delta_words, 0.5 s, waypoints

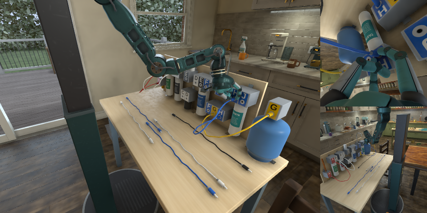R 354 327 704, 63 76 15, 52 -56 65, 30, tips 0 29 107, 17 10 152, -18 10 152. Base. Camera 579, 0 46 89, 100 0 0

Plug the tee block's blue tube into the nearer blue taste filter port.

R left 5 down 6 near 1 cw 6 open 1t500500500i500500500m500500499 B500500500
